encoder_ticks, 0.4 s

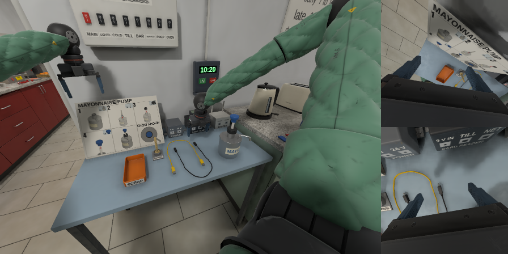R joints -12 131 -8 127 -80 44 -125, 596 -510 85, 20 -8 -98, -28 -96 2, 110. L joints 102 11 -76 67 -85 109 -122, 882 -73 335, 0 0 -100, 0 -100 0, 110. Torso joints 511. Camera 131 -63 495, 66 -56 -50, -64 -77 0
1913,3535,1962,3488,1142,2551,627,110,3208,2175,1186,2815,1076,3292,665,110,511

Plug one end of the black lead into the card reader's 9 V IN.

1879,3553,1965,3499,1140,2508,649,110,3209,2175,1186,2814,1076,3293,665,110,510
